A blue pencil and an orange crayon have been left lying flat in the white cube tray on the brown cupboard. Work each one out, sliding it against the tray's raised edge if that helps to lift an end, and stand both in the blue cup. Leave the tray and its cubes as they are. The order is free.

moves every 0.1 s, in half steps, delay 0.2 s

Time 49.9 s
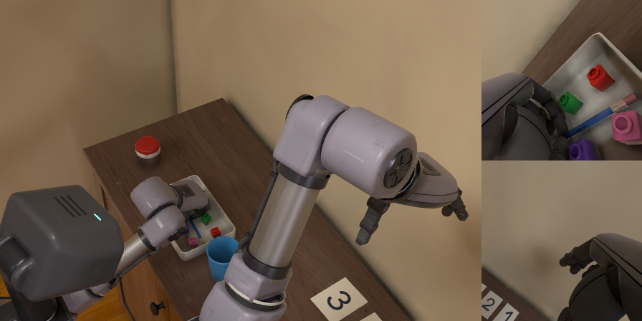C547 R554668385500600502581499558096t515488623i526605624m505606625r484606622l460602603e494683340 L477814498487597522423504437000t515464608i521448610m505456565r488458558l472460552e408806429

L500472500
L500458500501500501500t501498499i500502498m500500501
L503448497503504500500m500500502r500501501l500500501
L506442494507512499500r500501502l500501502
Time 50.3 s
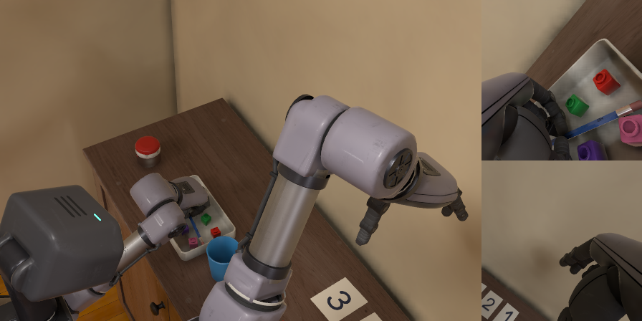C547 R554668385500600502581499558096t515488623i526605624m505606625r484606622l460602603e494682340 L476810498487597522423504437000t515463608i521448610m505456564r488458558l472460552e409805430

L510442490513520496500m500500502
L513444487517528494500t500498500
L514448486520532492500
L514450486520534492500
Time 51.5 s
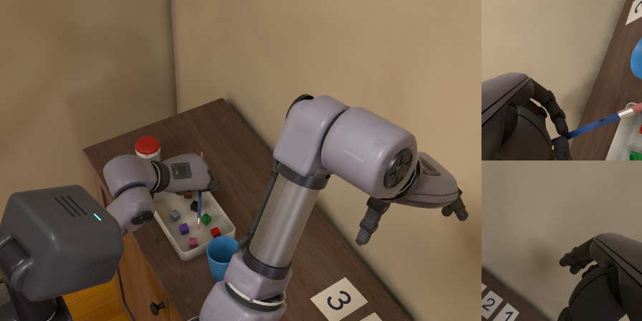C547 R554668385500600502581499558096t515488623i526605624m505606625r484606622l460602603e494682340 L485778491522582553404528495000t515463608i521448610m505456567r488459560l473461554e401800439

L511494472520534492500t501496499l500499499
L511496472520534492500m500500499
L511494472518534493500
L514494472520534492500
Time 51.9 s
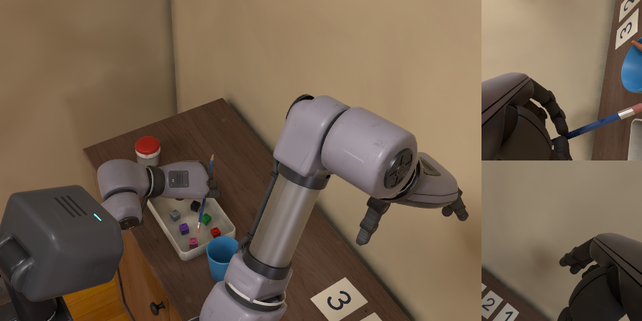C547 R554668385500600502581499558096t515488623i526605624m505606625r484606622l460602603e494682340 L488775486539572557408532522000t516463608i521448610m505456565r488458558l472460553e391799441

L513494473520534492500
L511496475520534492500
L513496473520534492500
L513496473520534492500
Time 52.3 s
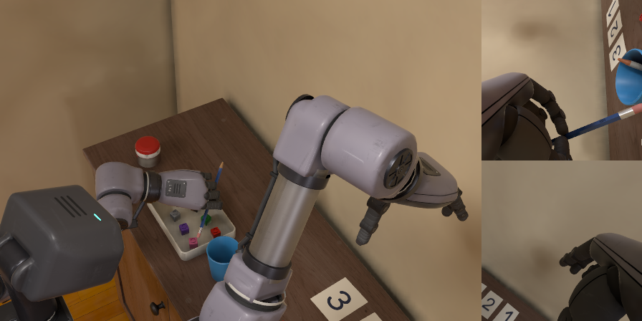C547 R554668385500600502581499558096t515488623i526605624m505606625r484606622l460602603e494682340 L491774480556561556418532547000t516463608i521448610m505456565r488458558l472460553e383796444

L513494473520534492500
L513494476518534493500
L514494475520534494500
L514494475521534493500
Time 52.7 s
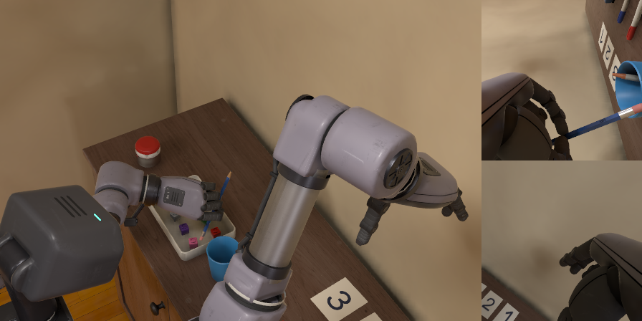C547 R554668385500600502581499558096t515488623i526605624m505606625r484606622l460602603e494682340 L495772474572550549434528570000t516463608i521448610m505456565r488458558l472460553e377792447

L514494475520534492500
L513494476520534492500
L514494475520534492500
L514494475521534493500
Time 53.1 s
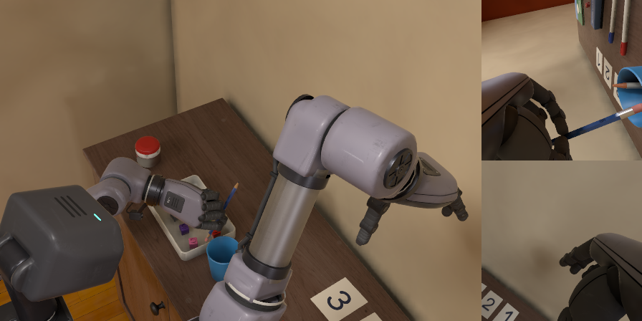C547 R554668385500600502581499558096t515488623i526605624m505606625r484606622l460602603e494683340 L498771468584539537453519586000t516463608i521448610m505456565r488458558l472460553e377789450

L514494475520534494500
L516494476520534494500
L514496480517530494500
L510496484513522496500
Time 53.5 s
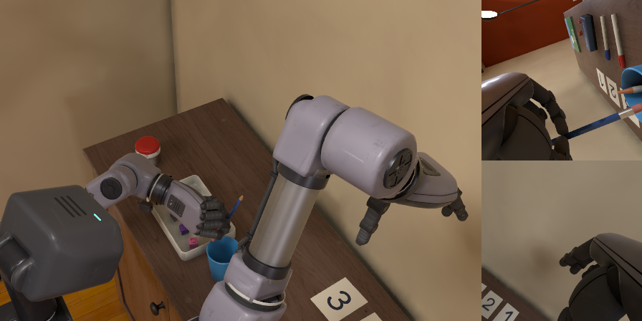C547 R554668385500600502581499558096t515488623i526605624m505606625r484606622l460602603e494683340 L501769462593531521476507597000t516463608i521448610m505456565r488458558l472460553e382788452

L504496490508514497500t501498499i500504497
L503498494m500500501r500500501l500501501
L501500499500502500500i500504498m500500502r500501502
hold
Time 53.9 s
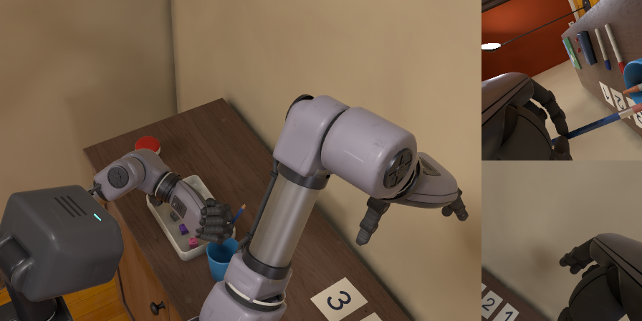C547 R554668385500600502581499558096t515488623i526605624m505606625r484606622l460602603e494683340 L503768459596526510490499600000t516463608i521448610m505456565r488458558l472460553e389788452

Lm500500502l500500501
hold
hold
L497506500
L494514497
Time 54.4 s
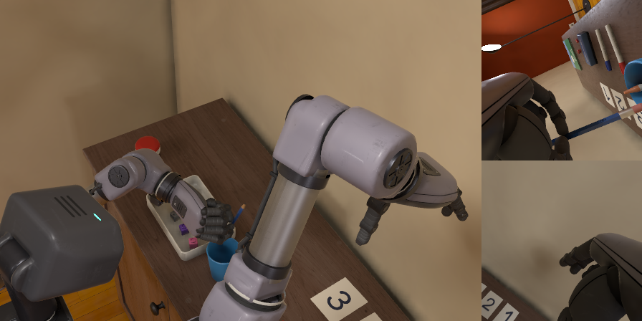C547 R554668385500600502581499558096t515488623i526605624m505606625r484606622l460602603e494683340 L503768459596526509491500600000t516463608i521448610m505456567r488459560l473461554e389788452

L493530496
L492546494
L493560496
L494566497
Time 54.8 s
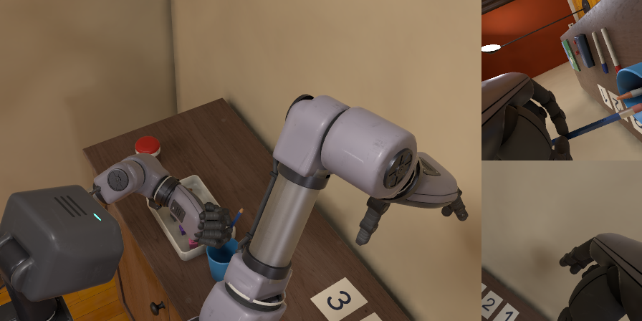C547 R554668385500600502581499558096t515488623i526605624m505606625r484606622l460602603e494682340 L502772459596526509490500600000t516463608i521448610m505456567r488459560l473461554e387789451

L499560499
L500550500
L500538500
L500526500
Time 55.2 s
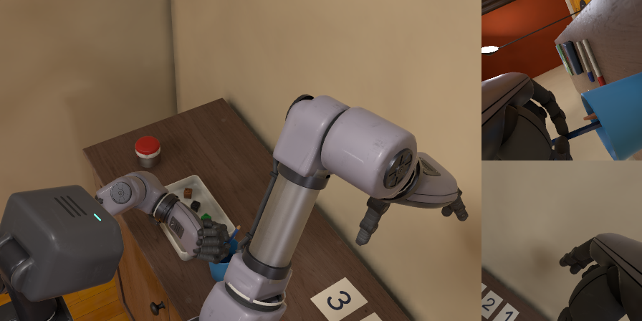C547 R554668385500600502581499558096t515488623i526605624m505606625r484606622l460602603e494682340 L501785458596526509490500600000t516463608i521448610m505456567r488459560l473461554e384793447

L500516500
L500510500
hold
hold
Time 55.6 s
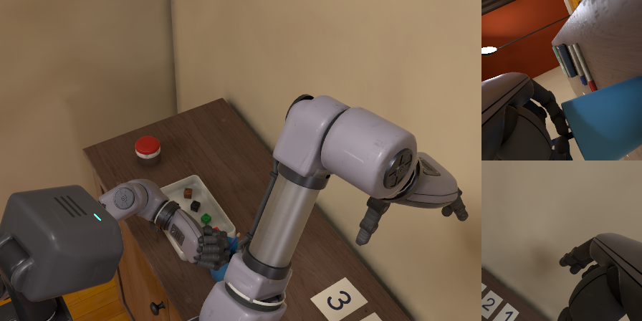C547 R554668385500600502581499558096t515488623i526605624m505606625r484606622l460602603e494682340 L501790458596526509491500600000t516463608i521448610m505456567r488459560l473461554e384795445

hold
Lt500499500i500502499
L500500500i500501500
Lt500501500i500499500
hold
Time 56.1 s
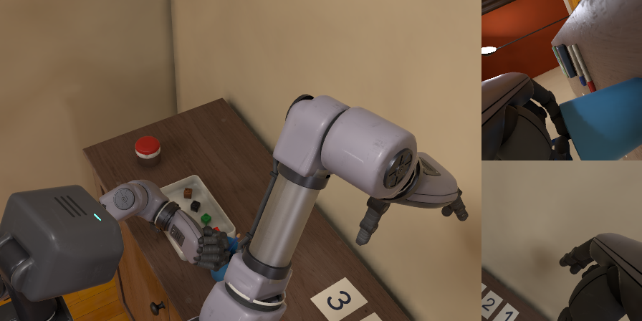C547 R554668385500600502581499558096t515488623i526605624m505606625r484606622l460602603e494683340 L501790458596526509490500600000t516463608i521448610m505456567r488459560l473461554e384795445

Lt500502500i500499500
Li500498500
Lt500505500i501493500m500500503r500501503l500501502
Lt500507500i501490500m500501505r500501505l500501504
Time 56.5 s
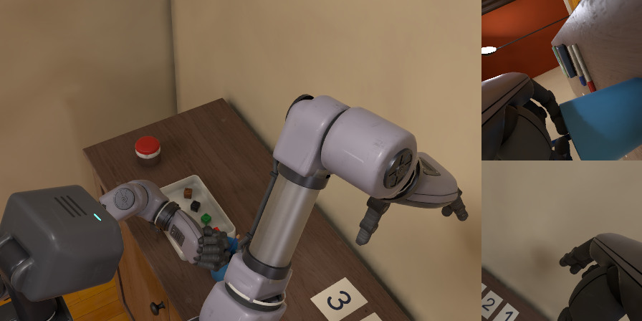C547 R554668385500600502581499558096t515488623i526605624m505606625r484606622l460602603e494683340 L501790458596526509490500600000t516464609i521447610m505456567r488459560l473461554e384795445

Lt500505500m500500505r500501505l500501504
Lt500502500i500496500
Lm500500502r500500502l500500502
hold
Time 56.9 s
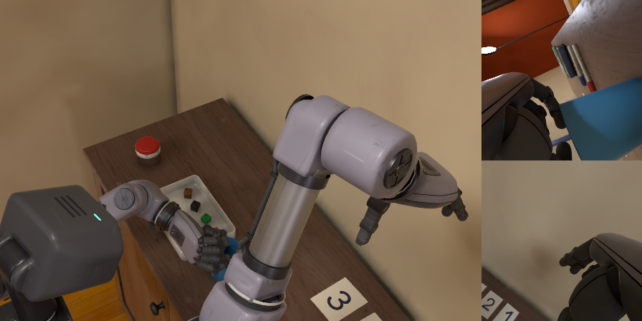C547 R554668385500600502581499558096t515488623i526605624m505606625r484606622l460602603e494683340 L501790458596526509490500600008t516471609i522438610m505457572r489460564l473462558e384795445

hold
L500498500
L499496501
L497490500
L490484499
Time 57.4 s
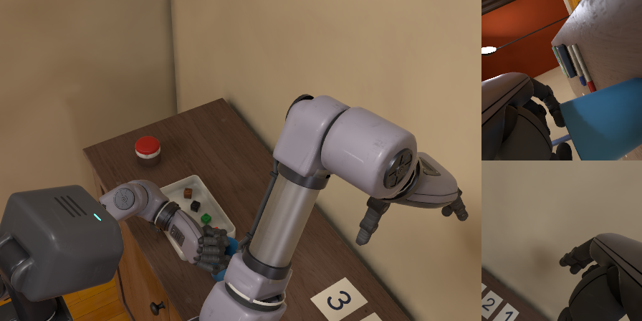C547 R554668385500600502581499558096t515488623i526605624m505606625r484606622l460602603e494683340 L501790458596526509490500600009t516471609i522437610m505457574r489460566l473462560e384795445

L475476497
L465474498
L476482498
hold
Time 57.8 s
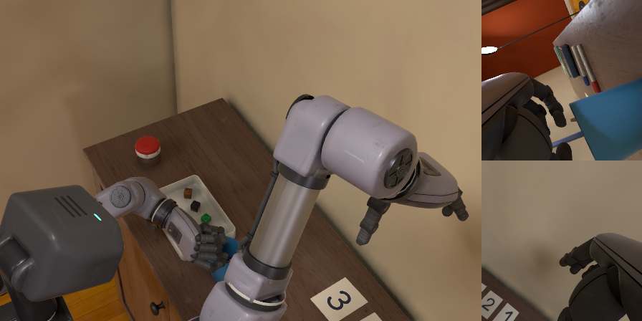C547 R554668385500600502581498558096t515488623i526605624m505606625r484606622l460602603e494683340 L499787458596526509490500600009t516471609i522437610m505457574r489460566l473462560e380793447

hold
L500500500
hold
hold
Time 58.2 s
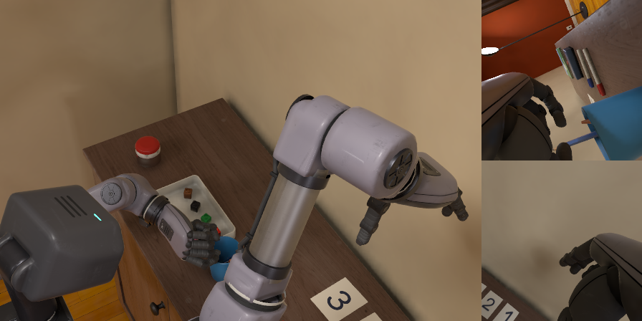C547 R554668385500600502581499558096t515488623i526605624m505606625r484606622l460602603e494683340 L496785457596526509490500600009t516471609i522437610m505457574r489460566l473462560e376789450

L499492501t500502500i500498500
L493480504t500505500i501494500
L487460510t500509500i501491500
L486444514t500510500i501490499
